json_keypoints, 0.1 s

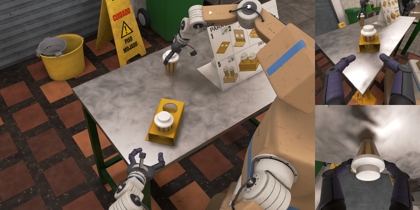R 605 -387 82, 39 -7 -92, 19 98 0, 64, tips 0 -40 146, 0 40 146. L 436 150 99, 20 -92 -35, -98 -20 -2, 59, tips 0 38 146, 0 -38 146. Base. Camera 71 785 1126, 32 -61 -73, -89 -45 -1
{"right": {"points": [558.1, -378.5, 192.3, 596.8, -428.0, 81.9, 612.6, -345.9, 82.3], "thumb": [0.0, -40.1, 145.7], "index": [0.0, 40.1, 146.4]}, "left": {"points": [412.6, 260.3, 140.5, 397.2, 142.1, 98.3, 474.9, 158.1, 99.7], "thumb": [0.0, 38.3, 145.9], "index": [0.0, -37.7, 146.2]}, "base": [0.0, 0.0, 0.000]}

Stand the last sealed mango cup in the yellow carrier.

{"right": {"points": [557.6, -378.0, 198.4, 597.8, -420.2, 87.9, 610.5, -352.3, 88.2], "thumb": [0.0, -28.8, 144.3], "index": [0.0, 21.5, 143.6]}, "left": {"points": [412.7, 260.2, 140.4, 397.0, 142.0, 98.3, 475.2, 158.1, 99.7], "thumb": [0.0, 38.4, 145.9], "index": [0.0, -38.0, 146.3]}}
